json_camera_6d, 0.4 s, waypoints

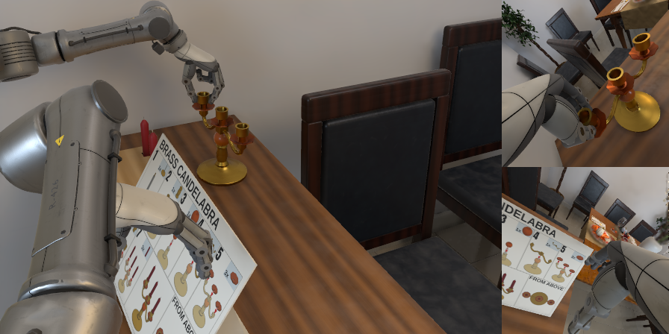R -129 132 759, -2 85 53, 97 -12 22, 104, tips 9 -10 133, 25 112 135, 7 113 135, -11 113 131. L -124 -180 1475, -2 85 53, -99 4 -10, 23, tips 15 -31 134, 25 -71 135, 6 -69 135, -11 -43 66. Base. Camera 806, 2 -85 -53
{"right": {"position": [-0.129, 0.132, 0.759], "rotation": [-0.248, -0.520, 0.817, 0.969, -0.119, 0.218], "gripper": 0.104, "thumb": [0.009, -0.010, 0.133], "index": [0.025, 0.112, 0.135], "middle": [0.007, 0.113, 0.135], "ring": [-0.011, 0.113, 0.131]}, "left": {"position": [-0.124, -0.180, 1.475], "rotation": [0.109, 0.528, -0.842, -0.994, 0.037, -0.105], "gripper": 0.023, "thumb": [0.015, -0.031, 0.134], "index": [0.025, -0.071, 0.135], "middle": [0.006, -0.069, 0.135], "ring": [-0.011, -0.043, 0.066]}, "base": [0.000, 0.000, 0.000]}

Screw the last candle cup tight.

{"right": {"position": [-0.128, 0.132, 0.759], "rotation": [-0.248, -0.520, 0.817, 0.969, -0.119, 0.218], "gripper": 0.104, "thumb": [0.009, -0.010, 0.133], "index": [0.025, 0.112, 0.135], "middle": [0.007, 0.113, 0.135], "ring": [-0.011, 0.113, 0.131]}, "left": {"position": [-0.123, -0.180, 1.475], "rotation": [-0.203, 0.514, -0.834, -0.979, -0.126, 0.160], "gripper": 0.007, "thumb": [0.018, -0.062, 0.123], "index": [0.023, -0.053, 0.129], "middle": [0.006, -0.056, 0.130], "ring": [-0.011, -0.044, 0.062]}, "base": [0.000, 0.000, 0.000]}
